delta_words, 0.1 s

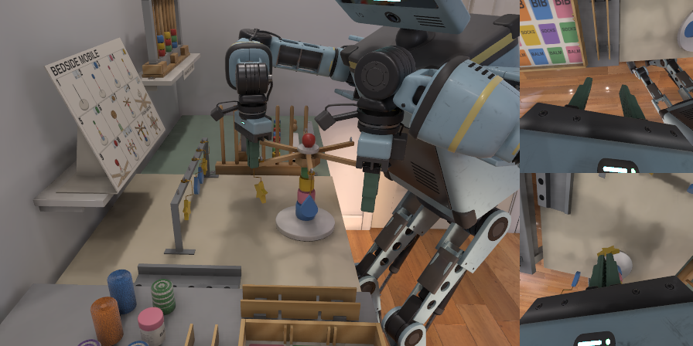R -21 418 936, 0 100 0, -46 0 89, 3. L 183 337 609, 0 100 1, 33 -1 94, 50. Base. Camera 653, 0 43 90, 100 1 0

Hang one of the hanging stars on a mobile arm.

R right 1 down 1 away 1 open 15 L right 0 B500500500
